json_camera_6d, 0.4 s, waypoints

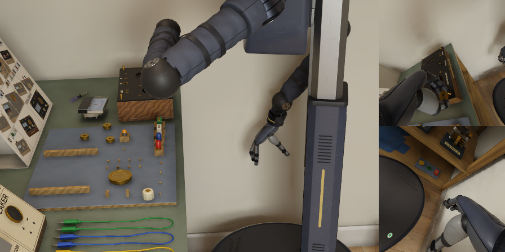R 299 116 2309, 37 85 37, -92 28 27, 96, tips 15 -12 123, 21 106 124, 4 106 125, -13 107 122, -28 104 102. L -67 -128 1908, 4 90 44, 29 41 -87, 17, tips 15 -31 125, 24 -62 125, 7 -64 125, -10 -43 56, -22 -41 51. Base. Camera 1658, -4 -90 -44
{"right": {"position": [0.299, 0.116, 2.309], "rotation": [-0.129, 0.439, -0.889, -0.922, 0.277, 0.270], "gripper": 0.096, "thumb": [0.015, -0.012, 0.123], "index": [0.021, 0.106, 0.124], "middle": [0.004, 0.106, 0.125], "ring": [-0.013, 0.107, 0.122], "little": [-0.028, 0.104, 0.102]}, "left": {"position": [-0.067, -0.128, 1.908], "rotation": [0.958, -0.160, 0.239, 0.285, 0.407, -0.868], "gripper": 0.017, "thumb": [0.015, -0.031, 0.125], "index": [0.024, -0.062, 0.125], "middle": [0.007, -0.064, 0.125], "ring": [-0.010, -0.043, 0.056], "little": [-0.022, -0.041, 0.051]}, "base": [0.000, 0.000, 0.000]}

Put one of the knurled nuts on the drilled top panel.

{"right": {"position": [0.299, 0.116, 2.309], "rotation": [-0.128, 0.436, -0.891, -0.923, 0.277, 0.268], "gripper": 0.096, "thumb": [0.015, -0.012, 0.123], "index": [0.021, 0.106, 0.124], "middle": [0.004, 0.106, 0.125], "ring": [-0.013, 0.107, 0.122], "little": [-0.028, 0.104, 0.102]}, "left": {"position": [-0.065, -0.126, 1.925], "rotation": [0.925, -0.199, 0.323, 0.377, 0.393, -0.839], "gripper": 0.002, "thumb": [0.016, -0.047, 0.120], "index": [0.023, -0.055, 0.123], "middle": [0.006, -0.055, 0.122], "ring": [-0.011, -0.043, 0.056], "little": [-0.021, -0.040, 0.051]}, "base": [0.000, 0.000, 0.000]}
